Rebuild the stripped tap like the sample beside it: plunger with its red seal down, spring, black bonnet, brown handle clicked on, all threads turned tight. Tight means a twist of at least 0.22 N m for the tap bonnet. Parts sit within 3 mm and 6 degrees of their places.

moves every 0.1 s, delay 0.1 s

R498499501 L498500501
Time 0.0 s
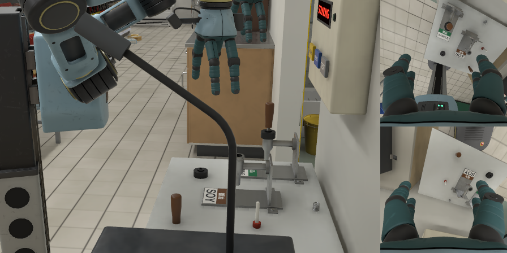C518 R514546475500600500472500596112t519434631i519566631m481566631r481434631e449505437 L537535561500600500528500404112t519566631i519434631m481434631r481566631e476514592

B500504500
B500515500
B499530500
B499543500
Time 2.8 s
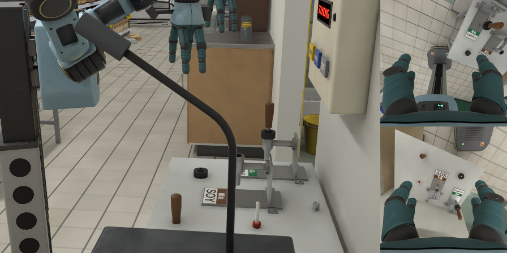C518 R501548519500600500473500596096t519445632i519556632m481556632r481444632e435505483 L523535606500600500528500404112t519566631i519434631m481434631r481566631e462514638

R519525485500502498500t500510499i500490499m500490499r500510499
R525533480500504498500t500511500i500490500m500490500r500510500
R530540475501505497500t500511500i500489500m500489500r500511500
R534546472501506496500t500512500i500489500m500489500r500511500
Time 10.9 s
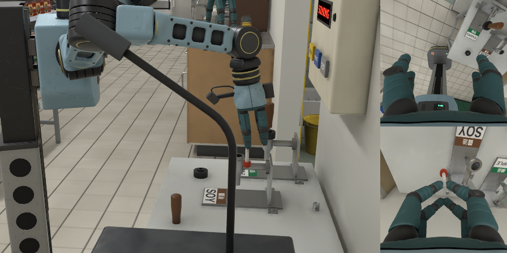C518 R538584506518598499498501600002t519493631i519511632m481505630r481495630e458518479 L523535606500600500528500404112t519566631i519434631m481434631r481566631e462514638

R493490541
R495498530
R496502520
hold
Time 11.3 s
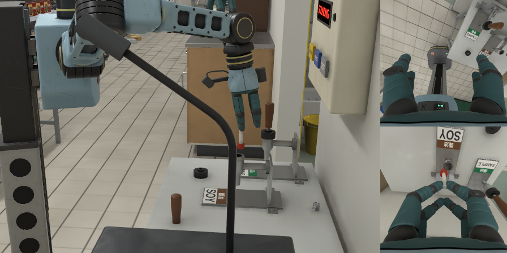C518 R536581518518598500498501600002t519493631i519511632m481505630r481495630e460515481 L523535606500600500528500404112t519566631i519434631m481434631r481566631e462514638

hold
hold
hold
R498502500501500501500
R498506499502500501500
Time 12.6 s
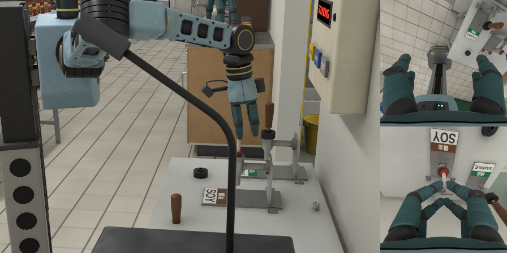C518 R536588519516599503498497600002t519493631i519511632m481505630r481495630e462517481 L523535606500600500528500404112t519566631i519434631m481434631r481566631e462514638

hold
hold
R499500500t500511495i500482491m500486493r500514493
R499499500t500504499i500494498m500495498r500505498
Rt500499500i500501500m500501500r500499500
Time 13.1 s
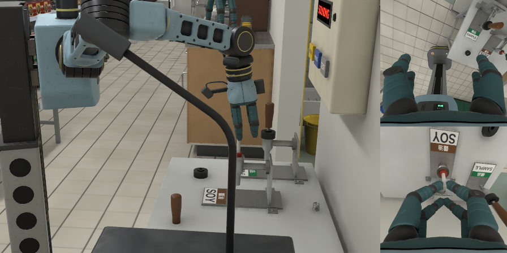C518 R536588519516599503498497600003t519492631i519512632m481506631r481494631e462518481 L523535606500600500528500404112t519566631i519434631m481434631r481566631e462514638

Rt500497500i500503500m500503500r500497500
R498501501499500501500t500495500i500505500m500505500r500495500
R496504501499499502500t500482499i500516499m500516500r500484500
R494509502499499504500t500472499i500526498m500528500r500472500
R493514502498499506500i500522499m500526500r500474500
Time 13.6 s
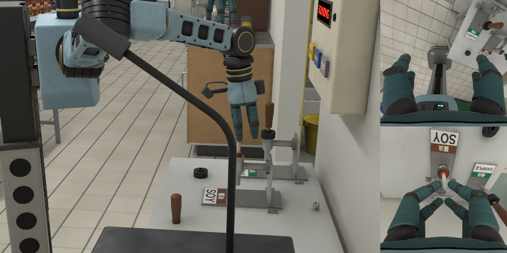C518 R535589519514599502497498600023t519482631i519521632m481515631r481485631e463517481 L523535606500600500528500404112t519566631i519434631m481434631r481566631e462514638

R493520502498499507500t500485500i500513499m500519500r500481500
R494524502498499506500t500495500i500505500
R495529502499499505500
R496532502
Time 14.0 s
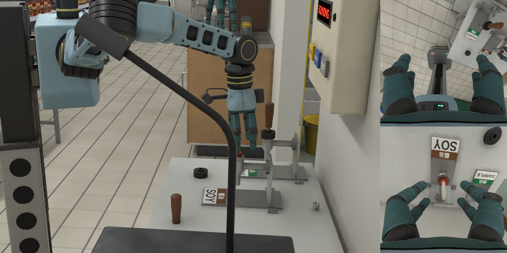C518 R533596520507600500496500600059t519462631i519538631m481537631r481463631e467518483 L523535606500600500528500404112t519566631i519434631m481434631r481566631e462514638

R497530501
R497526501
R498521500
R498518501
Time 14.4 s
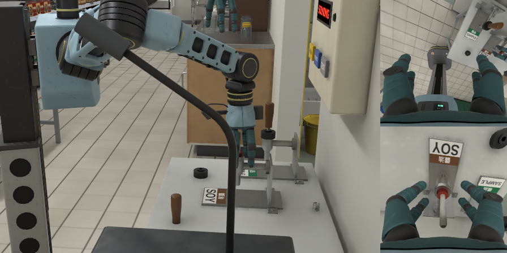C518 R533606520505600500496500600060t519462631i519538631m481538631r481462631e470520484 L523535606500600500528500404112t519566631i519434631m481434631r481566631e462514638

R498516500
R498515500
R499515500
R499517499
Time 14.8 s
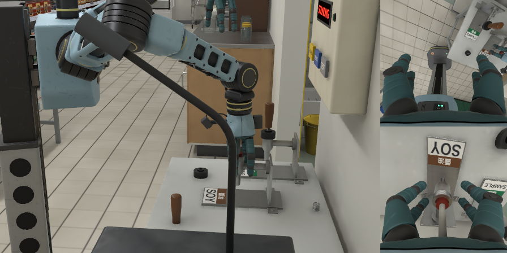C518 R533610520505600500496500600060t519462631i519538631m481538631r481462631e471521484 L523535606500600500528500404112t519566631i519434631m481434631r481566631e462514638

R500516499
R500515499
R499512500
R498510500
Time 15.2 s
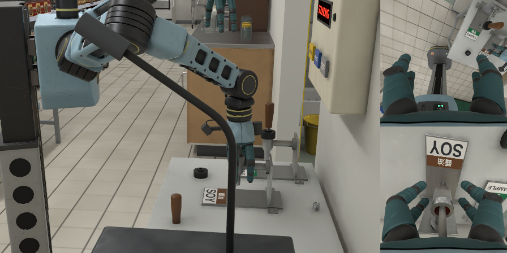C518 R533615520505600500496500600060t519462631i519538631m481538631r481462631e473522485 L523535606500600500528500404112t519566631i519434631m481434631r481566631e462514638

hold
hold
hold
hold
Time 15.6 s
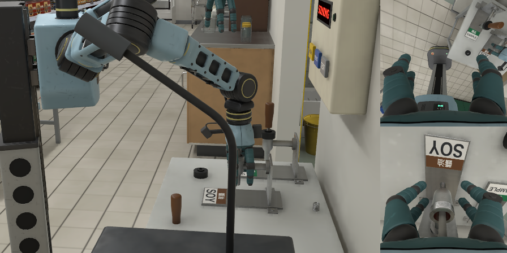C518 R533615520505600500496500600060t519462631i519538631m481538631r481462631e473522485 L523535606500600500528500404112t519566631i519434631m481434631r481566631e462514638

R499496500t500505500i500495500m500495500r500505500
R499488500
R499477500i500495500
R499466500t500503500i500495500m500495500r500505500
R498455501t500501500i500499500m500499500r500501500
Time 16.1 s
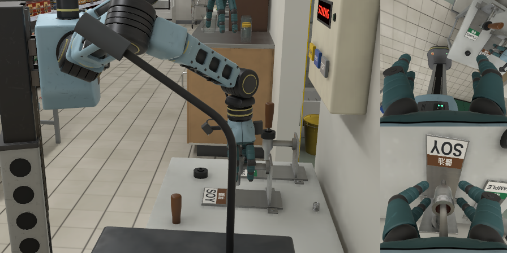C518 R533608520505600501496500600049t519467631i519533631m481532631r481468631e471521484 L523535606500600500528500404112t519566631i519434631m481434631r481566631e462514638

R499448500i500499500
R507446498500499497500
R518451495500498493500e491494499
R533467491501496486500
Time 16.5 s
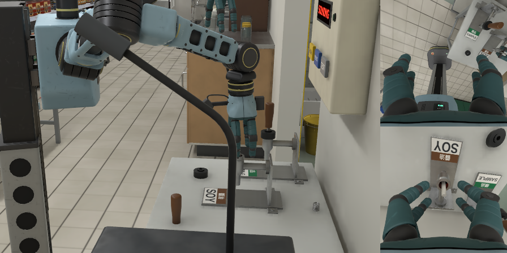C518 R537592519510600501494500600049t519468631i519532631m481533631r481467631e466517483 L523535606500600500528500404112t519566631i519434631m481434631r481566631e462514638

R545484488501495479500
R553500485502494473500
R556510485503493469500
R555518485503493467500
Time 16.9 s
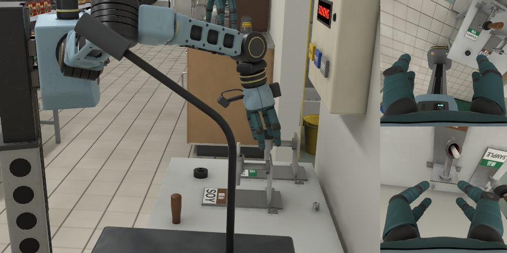C518 R552591515532594504489499599049t519468631i519532631m481533631r481467631e466521481 L523535606500600500528500404112t519566631i519434631m481434631r481566631e462514637

R553524485504493468500
R550530486503494473500
R547535486503495479500
R541539488
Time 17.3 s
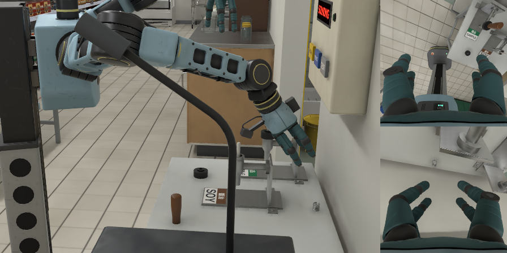C518 R569600510558581511482500598049t519468631i519532631m481533631r481467631e469529480 L523535606500600500528500404112t519566631i519434631m481434631r481566631e462514638

R534541490
R524539494
R515536497
R508529499500500498500
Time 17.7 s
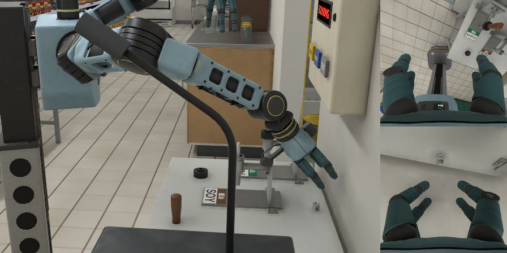C518 R580613508562577513480500598049t519468631i519532631m481533631r481467631e479532485 L523535606500600500528500404112t519566631i519434631m481434631r481566631e462514638

R503522500
R500514500
hold
hold
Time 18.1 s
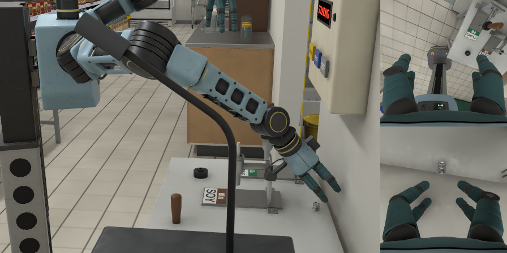C518 R580618507563577513480500598049t519468631i519532631m481533631r481467631e482534488 L523535606500600500528500404112t519566631i519434631m481434631r481566631e462514638

hold
hold
R496502499t500506500i500494500m500494500r500506500
R495506498t500501500i500498500m500498500r500502500
R494511498t500505500i500492499m500492499r500508499
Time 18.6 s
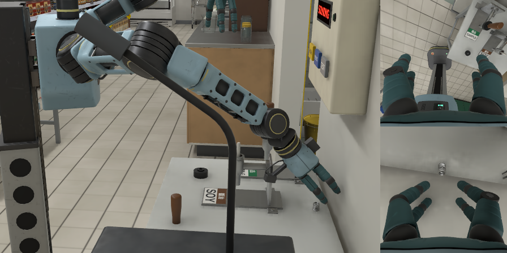C518 R580619507563577513480500598043t519471631i519530631m481530631r481470631e482535488 L523535606500600500528500404112t519566631i519434631m481434631r481566631e462514638

R495514499t500505500i500495500m500495500r500505500
R496514500t500505500i500495500m500495500r500505500
R497512501t500505500i500496500m500496500r500504500
R498508501t500502500
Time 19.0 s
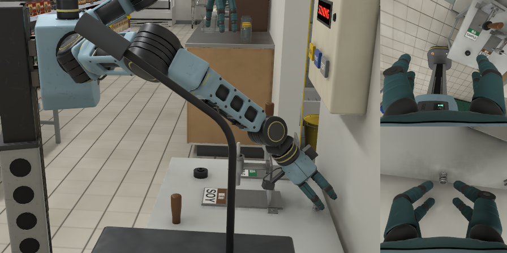C518 R579624506563577513480500598033t519475631i519525631m481525631r481475631e483536489 L523535606500600500528500404112t519566631i519434631m481434631r481566631e462514638

Rt500505499i500492498m500492498r500508498
Rt500502500i500498500m500498500r500502500
Rt500505499i500493499m500493499r500507499
Rt500501500i500499500m500499500r500501500
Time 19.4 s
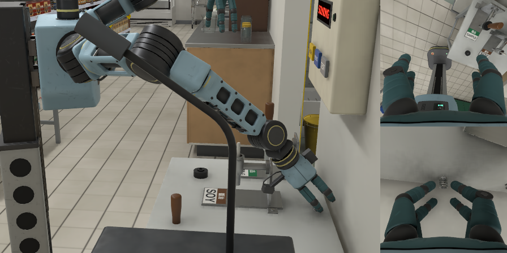C518 R579625506563577513480500598023t519480631i519519630m481519630r481481630e484536489 L523535606500600500528500404112t519566631i519434631m481434631r481566631e462514638

Rt500499501i500502501m500501501r500499501
Rt500503501i500497501m500497501r500503501
hold
Rt500505500
Rt500506500i500495500m500495500r500505500
Rt500506500i500495500m500495500r500505500
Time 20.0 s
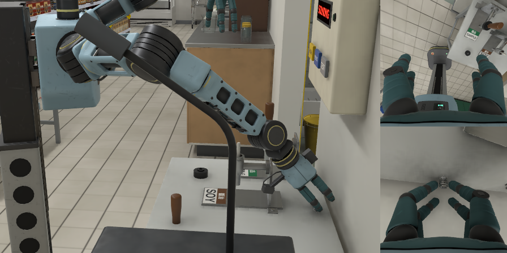C518 R579625506563577513480500598014t519485631i519515631m481515631r481485631e484536489 L523535606500600500528500404112t519566631i519434631m481434631r481566631e462514638

Rt500506500i500495500m500495500r500505500
Rt500500499i500500499m500495500r500505500
Ri500500499m500495500r500505500
Rm500495500r500505500
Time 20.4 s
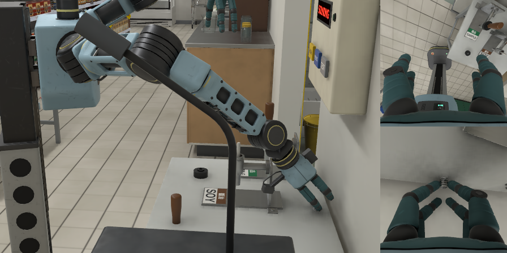C518 R579625506563577513480500598014t519486631i519515631m481509631r481491631e484536489 L523535606500600500528500404112t519566631i519434631m481434631r481566631e462514638

Rm500495500r500505500
Rt500502500i500497499m500498499r500502499
Rt500505498i500491497m500493496r500507496
Rt500509497i500486495m500488494r500512494
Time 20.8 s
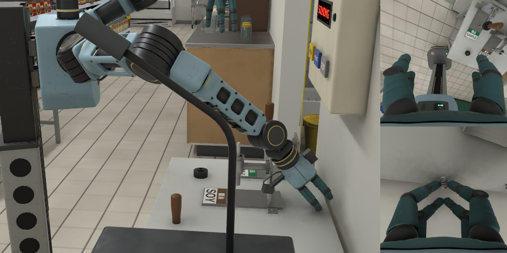C518 R579625506563577513480500598011t519487631i519514631m481506630r481494630e484536489 L523535606500600500528500404112t519566631i519434631m481434631r481566631e462514638

Rt500509496i500485494m500487493r500513493
R497497501t500509497
R497492501
R497485501500498500500
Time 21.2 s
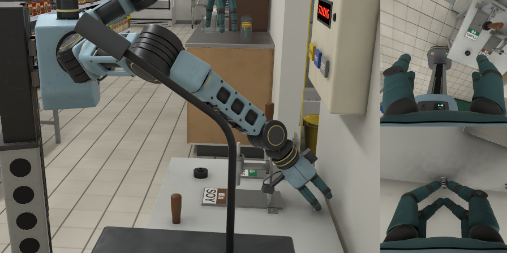C518 R579624506563577513480500598010t519487630i519513631m481506630r481494630e483536489 L523535606500600500528500404112t519566631i519434631m481434631r481566631e462514638

R495474503500494500500
R491465504500489500500
R483455506500482500500
R474449509500476500500
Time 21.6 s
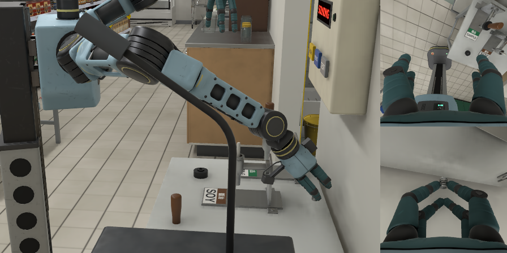C518 R576613507561577520468500595010t519487631i519513631m481506630r481494630e476537482 L523535606500600500528500404112t519566631i519434631m481434631r481566631e462514638

R465446513500469500500
R458446516501464500500
R452450518501461499500
R448454519501459499500
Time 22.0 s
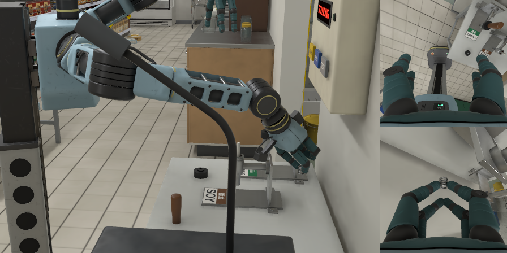C518 R566598511551577538440500580010t519487631i519513631m481506630r481494630e463547474 L523535606500600500528500404112t519566631i519434631m481434631r481566631e462514638

R444458519501459500500
R443462519500461500500e485519496
R444467518500465500500
R447474516500470500500
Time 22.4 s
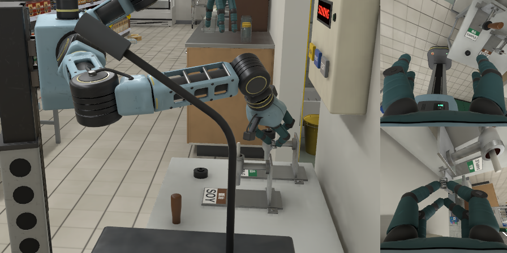C518 R548586518532576556413501549010t519487631i519513631m481506630r481494630e456556472 L523535606500600500528500404112t519566631i519434631m481434631r481566631e462514638

R453481514500476501500
R460487512500482501500
R469495509500487501500
R478501507500491501500
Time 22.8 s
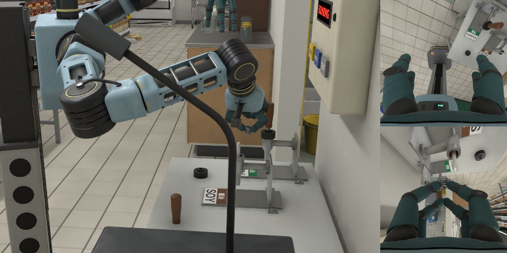C518 R535581521519576562404501528010t519487631i519513631m481506630r481494630e453561471 L523535606500600500528500404112t519566631i519434631m481434631r481566631e462514638

R486504505
hold
hold
hold
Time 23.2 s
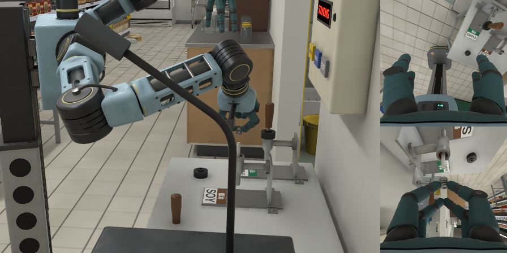C518 R532582522515577562403500524010t519487631i519513631m481506630r481494630e452562472 L523535606500600500528500404112t519566631i519434631m481434631r481566631e462514638

hold
R499499500
hold
R499500500
R499503500
R498505500
R498506500
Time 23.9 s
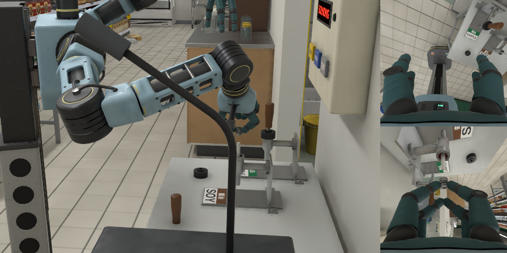C518 R532584522515577563403500524010t519487631i519513631m481506630r481494630e452562472 L523535606500600500528500404112t519566631i519434631m481434631r481566631e462514638

R498507500
R499507500
R499507500
R499507501
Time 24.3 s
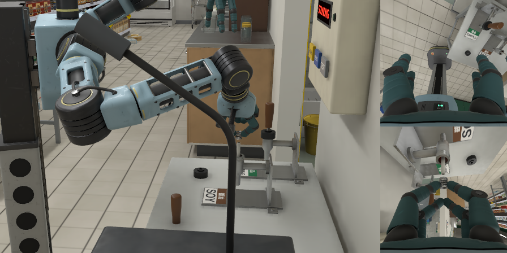C518 R532586522515577563403500524010t519487631i519513631m481506630r481494630e451563472 L523535606500600500528500404112t519566631i519434631m481434631r481566631e462514638

R499506501
R498506501
R498507501
R498507501
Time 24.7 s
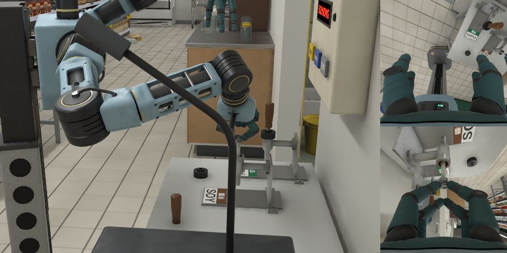C518 R532588522515577563403500524010t519487631i519513631m481506630r481494630e451564472 L523535606500600500528500404112t519566631i519434631m481434631r481566631e462514638

R499507501
R499507501
R499507501
R499507501
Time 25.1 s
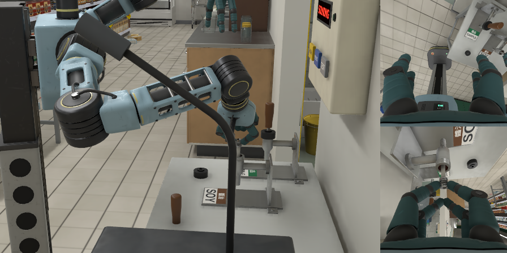C518 R532591522515577563403500524010t519487631i519513631m481506630r481494630e450564472 L523535606500600500528500404112t519566631i519434631m481434631r481566631e462514638

R499507501
R498507500
R498507500
R498507501
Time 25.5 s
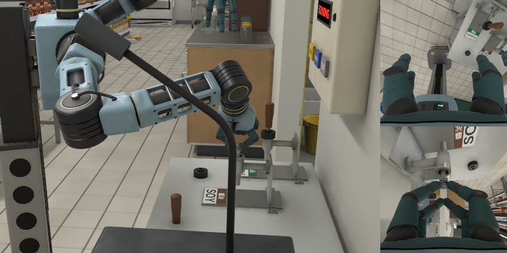C518 R532593522515577563403500524010t519487631i519513631m481506630r481494630e450565472 L523535606500600500528500404112t519566631i519434631m481434631r481566631e462514638

R499506501
R499506501
R499506501
hold
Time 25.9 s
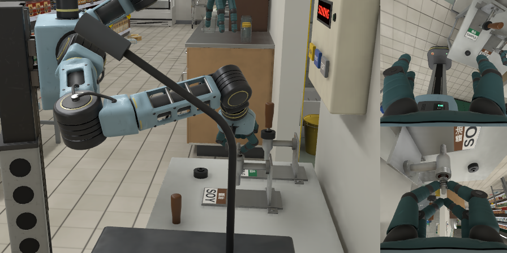C518 R532596522515577563403500524010t519487631i519513631m481506630r481494630e449565472 L523535606500600500528500404112t519566631i519434631m481434631r481566631e462514638

hold
hold
R498500500
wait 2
R499499501t500507497i500490496m500491496r500509496
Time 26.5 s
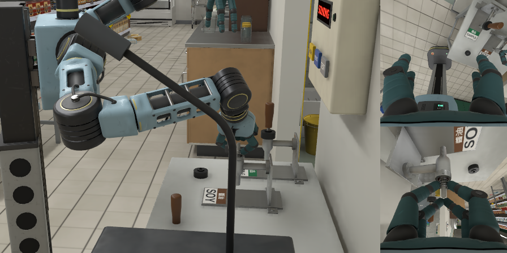C518 R532596522515577563403500524010t519487631i519513631m481506630r481494630e449566472 L523535606500600500528500404112t519566631i519434631m481434631r481566631e462514638

R499498501t500502499i500497499m500497499r500503499
R499497501t500499500i500501500m500501500r500499500
R499496501t500497500i500503500m500503500r500497500
R498492501t500495500i500505500m500505500r500495500
R498485501t500482500i500517500m500520500r500480500
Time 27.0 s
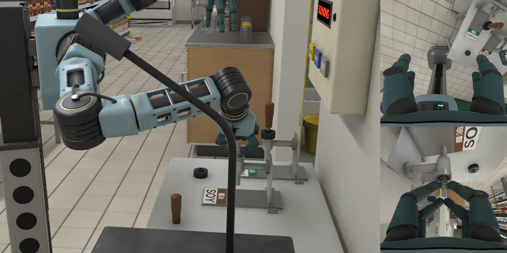C518 R532596522515577562403500524016t519484631i519516631m481508630r481492630e449565472 L523535606500600500528500404112t519566631i519434631m481434631r481566631e462514638

R497474503498498500500t500484500m500522500r500478500
R494467509496495501500t500489500i500512500m500519500r500481500
R484477523490489502500
R474495538484482502500
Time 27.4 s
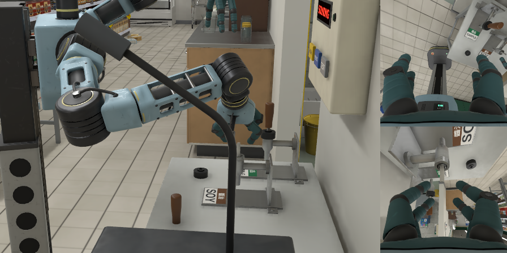C518 R530588524512579560402500519045t519469631i519531631m481529631r481471631e452562472 L523535606500600500528500404112t519566631i519434631m481434631r481566631e462514638

R468515549478475502500
R466529552473470500500
R466540550471467498500
R467546547471467496500e547439523
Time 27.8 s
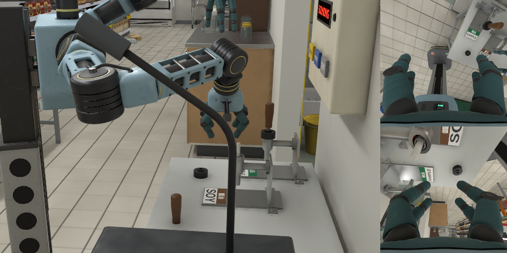C518 R520595540497593537401501490046t519469631i519531631m481531631r481469631e461548473 L523535606500600500528500404112t519566631i519434631m481434631r481566631e462514638

R469549542473469494500
R472549537477472493500
R477545530482477493500
R482540522487482494500
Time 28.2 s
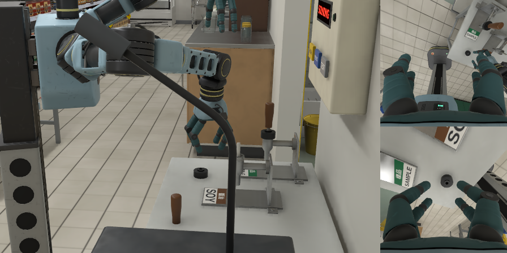C518 R511612552497600506410500457046t519469631i519531631m481531631r481469631e477531484 L523535606500600500528500404112t519566631i519434631m481434631r481566631e462514638

R488532514492487496500
R492525509495491497500
R495515505
R497508502
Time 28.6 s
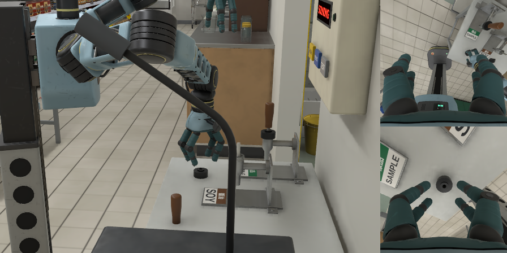C518 R509619554499600500414500449046t519469631i519531631m481531631r481469631e484528492 L523535606500600500528500404112t519566631i519434631m481434631r481566631e462514638

hold
hold
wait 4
R500499501
hold
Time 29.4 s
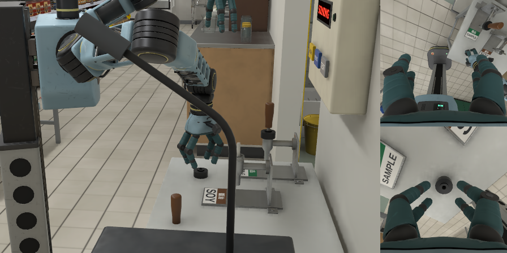C518 R509620554500600500415500448046t519469631i519531631m481531631r481469631e484528492 L523535606500600500528500404112t519566631i519434631m481434631r481566631e462514638

R500500500
hold
R499500500
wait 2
R498503500t500505500i500495500m500496500r500504500
R498508499e503499504
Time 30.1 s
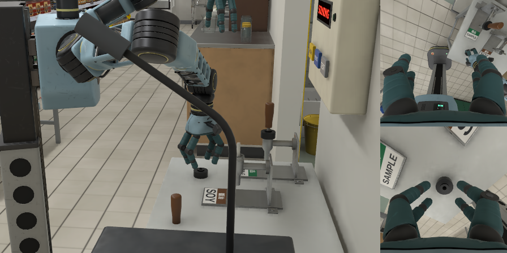C518 R509620554500600500415500448046t519469631i519531631m481531631r481469631e484528492 L523535606500600500528500404112t519566631i519434631m481434631r481566631e462514638

R498514499t500504500m500496500r500504500e506497508
R499517499t500503499i500495499m500495499r500505499e508498511
R499517499t500501500i500499500m500498500r500502500e508497511
R499514500t500503500i500495499m500496500r500504500e507497510
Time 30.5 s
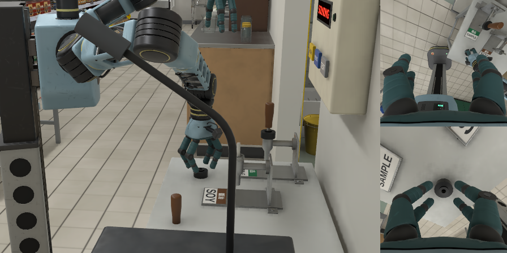C518 R509626554500600500415500448035t519475630i519525631m481526630r481474630e486527495 L523535606500600500528500404112t519566631i519434631m481434631r481566631e462514638

Rt500499501i500501501m500500501r500500501
R499504501
Ri500502500
Ri500501500m500501500r500499500
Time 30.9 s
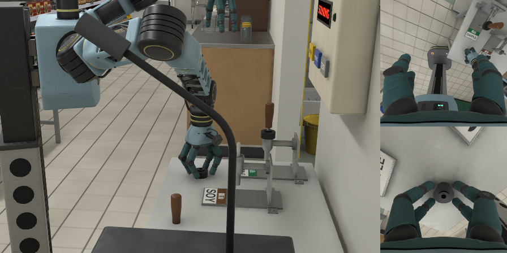C518 R509628554500600500415500448035t519474631i519525631m481525631r481475631e487527497 L523535606500600500528500404112t519566631i519434631m481434631r481566631e462514638

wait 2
Rt500506500i500495500m500495500r500505500
hold
Ri500495500
Rt500506500i500495500m500495500r500505500
